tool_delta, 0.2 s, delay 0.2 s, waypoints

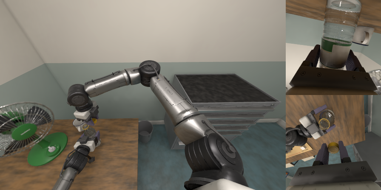R -269 428 305, 0 100 0, 19 0 98, 30. L -324 581 303, -7 31 95, -100 0 -8, 70. Base. Camera 685, 0 64 77, 100 0 0

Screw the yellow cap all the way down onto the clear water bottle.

R535492494500500476470 L500500500500500500498 B500500500
